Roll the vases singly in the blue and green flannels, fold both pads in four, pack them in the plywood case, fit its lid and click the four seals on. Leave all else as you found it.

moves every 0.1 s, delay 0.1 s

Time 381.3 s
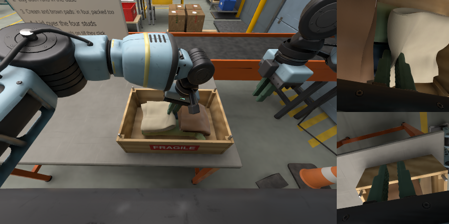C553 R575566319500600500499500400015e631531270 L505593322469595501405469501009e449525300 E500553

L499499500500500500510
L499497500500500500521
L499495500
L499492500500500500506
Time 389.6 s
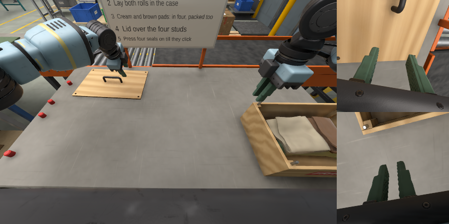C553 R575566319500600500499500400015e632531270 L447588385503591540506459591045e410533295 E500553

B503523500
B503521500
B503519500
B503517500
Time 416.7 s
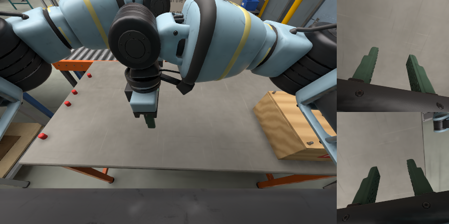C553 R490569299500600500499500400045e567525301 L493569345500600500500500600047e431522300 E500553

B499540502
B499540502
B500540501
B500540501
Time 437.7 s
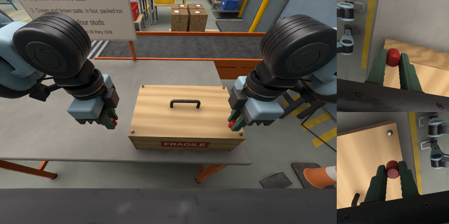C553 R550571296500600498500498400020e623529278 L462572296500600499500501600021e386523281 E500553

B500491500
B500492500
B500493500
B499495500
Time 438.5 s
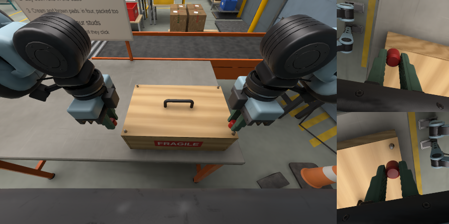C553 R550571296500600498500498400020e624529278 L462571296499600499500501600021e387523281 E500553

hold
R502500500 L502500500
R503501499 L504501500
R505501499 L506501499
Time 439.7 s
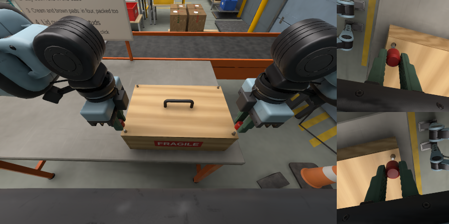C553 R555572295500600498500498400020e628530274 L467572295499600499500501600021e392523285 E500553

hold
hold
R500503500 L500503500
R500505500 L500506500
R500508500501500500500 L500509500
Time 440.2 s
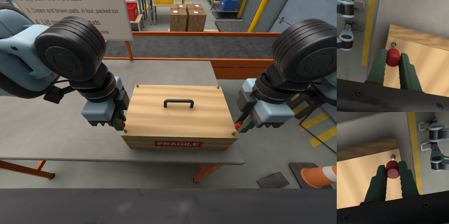C553 R555573295500600498500498400020e628531274 L468573296500600499500501600021e392523285 E500553

R500510500 L500511500
R500510499 L500511500
R500508500501500500500 L500508501500500499500
R500506500 L500506500
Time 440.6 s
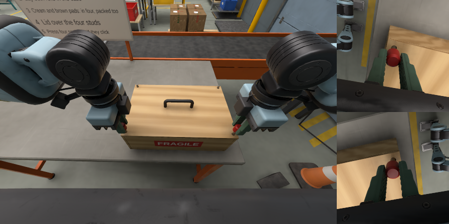C553 R555577295500600499500499400020e628533273 L468577296499600499500501600021e392526285 E500553

R500505500 L500505500
hold
hold
L500500500
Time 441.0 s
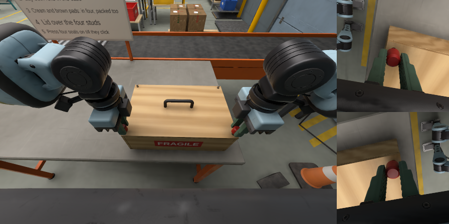C553 R555579295500600500500500400020e629534273 L468579296500600499500501600021e391527285 E500553

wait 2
R500501500 L500501500
R500503500 L500503500
R500504500 L500504500
R500503500 L500503500
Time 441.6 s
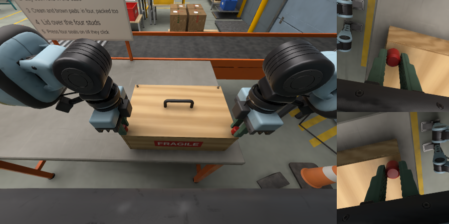C553 R555580295500600500500500400020e629534273 L468580296500600499500501600021e391528285 E500553

R500504500 L500503500
R500504500 L500504500
R500504500 L500504500
R500503500 L500503500
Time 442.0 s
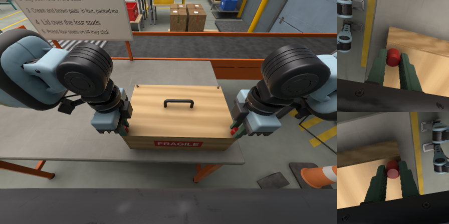C553 R555581295500600500500500400020e629535273 L468582296500600499500501600021e391528285 E500553

R500503500 L500503500
R500503500 L500503500
R500504500 L500503500
R500505500 L500504500
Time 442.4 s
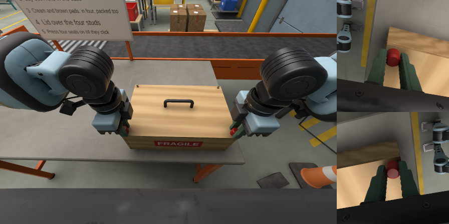C553 R555582295500600500500500400020e629535273 L468583296500600499500501600021e391529285 E500553

R500500500 L500500500
hold
hold
hold
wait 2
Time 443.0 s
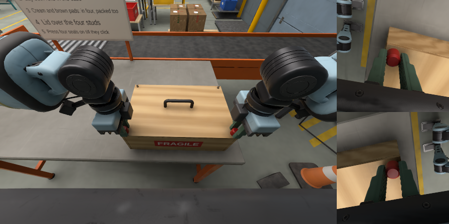C553 R555582295500600500500500400020e629535273 L468583296500600499500501600021e391529285 E500553

R500502500 L500502500
R500505500 L500504500
R500507500 L500507500
R500510500 L500510500
R500511500 L500511500
L500512500
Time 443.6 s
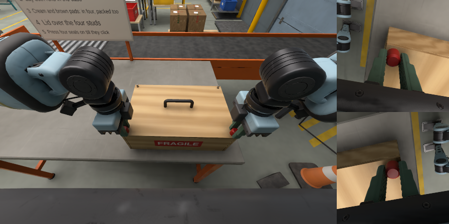C553 R555582296500600501500501400020e629536273 L468583296500600500500500600021e391530286 E500553

R500511500
R500512500 L500512500
hold
hold
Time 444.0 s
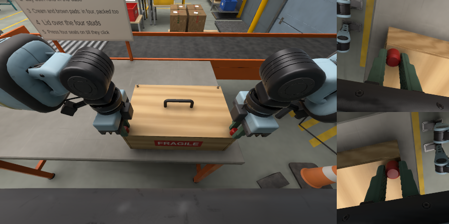C552 R555582296500600501500501400021e629536273 L468583296501600500500500600021e391530286 E500553

L500512500
R500512500
hold
L500512500
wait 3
R500510500 L500510500
R500507500 L500507500
R500504500 L500504500
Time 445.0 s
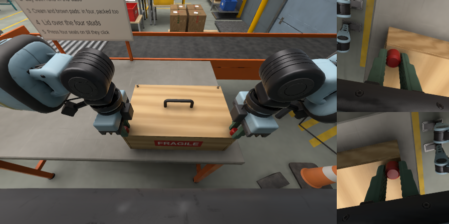C553 R555583296500600501500501400020e629536273 L468584296501600500500500600021e391530286 E500553

R500501500 L500501500
R500498500 L500498500
R500496500 L500495500
R500494500 L500494500
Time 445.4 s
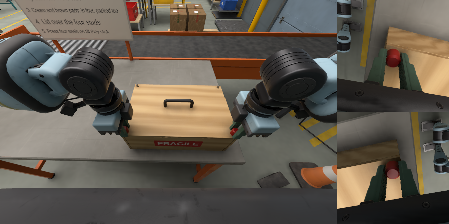C553 R555582295500600500500500400020e629536273 L468583296500600499500501600021e391530285 E500553

R500496500 L500496499
R500499499 L500498499
L500499499
hold
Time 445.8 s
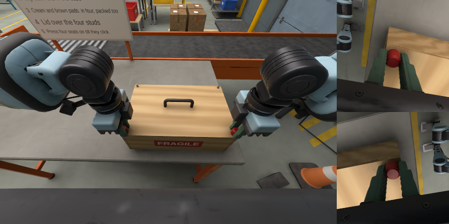C553 R555582295500600500500500400020e629535273 L468583296500600499500501600021e391530285 E500553

L500499500
hold
hold
L500500500
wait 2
L500499500
R499498500500500500510 L500499500500500500510
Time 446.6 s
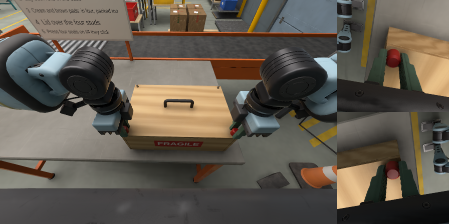C553 R555582295500600500500500400020e629536273 L468583296500600499500501600021e391530285 E500553

R500499500500500500506 L500499500500500500506
R500500500500500500506 L500498500500500500514
R500500500 L500499500
R500497500500500500507 L500497500500500501506
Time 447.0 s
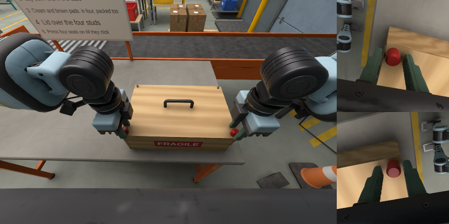C553 R555582295500600500500500400035e629535273 L468583296500600499500501600035e391530285 E500553

R500492500 L500492500
R500487500 L500487499500500500500
R500481500 L500482500
R500478501500501500500 L500479501500499500500
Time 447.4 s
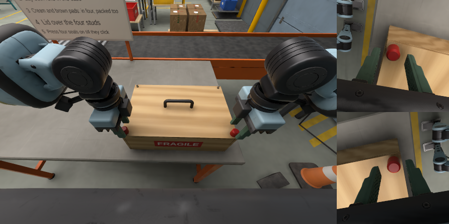C553 R555577295500600500500500400040e629534273 L468578296500600499500501600041e392528285 E500553

R500478504500504500500 L500480503501497500500
R498482507501508500500 L499485506501493499500
R495487510503513501500 L499491511502488499500
R491492512503516501500 L497497516503485499500
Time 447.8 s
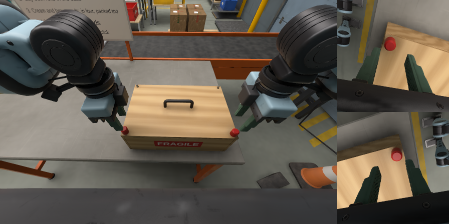C553 R554568297499600502491502400040e627530274 L468570298501600501492499600041e392524285 E500553

R488494516503517501500 L496499520503484499500
R486495518503517501500e487493512 L495500523503485498500e496497498
R483496520503517501500e485491513 L494500526504485498500
R480496522504517501500 L492499529504484499500
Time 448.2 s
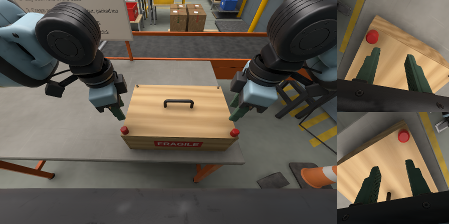C553 R549565304499600506466506406040e623527278 L466570307502600506469495595041e391523284 E500553

R478497524504517502500 L492499531503484499500
R477497524503517502500 L492500532503484499500
R476498525503517501500 L491500534504484499500
R476498525504516501500 L491499533504484498500
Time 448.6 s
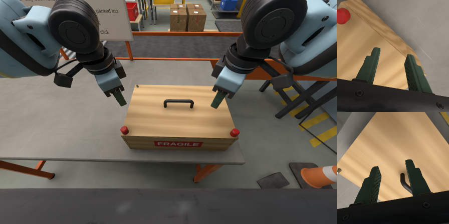C553 R539564315499599511442509419040e614525285 L462570321501599511447491584041e391523284 E500553

R476499525504516501500 L491499533504484498500
R477499524504517502500 L491500532504485499500e504497503
R477500524504517503500 L491501531503485498500
R477500524505516503500 L491501530504485497500
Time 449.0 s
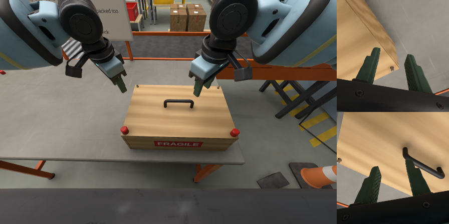C553 R528563326500599517423511437040e602523292 L458570335500599517428489568041e393524285 E500553

R476502524505515503500 L491503529504486497500
R474503525505515504500e476497508 L491506529504486497500
R473504526505515505500 L491510530505486496500
R473504526506515505500 L491513531505487496500
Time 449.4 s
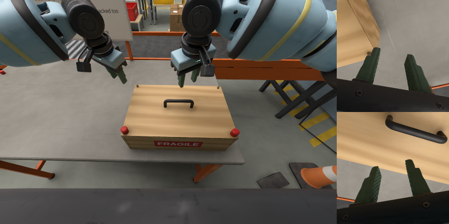C553 R517564336499597524410510458040e591523297 L454572348501597522414489550041e395525287 E500553

R471506526506515504500 L490515531504487496500
R470506527505515504500 L490517531504486496500e507508505
R469506527505515505500 L489519532505486496500e507509505
R471507526505514504500 L489521532505487496500e508510505
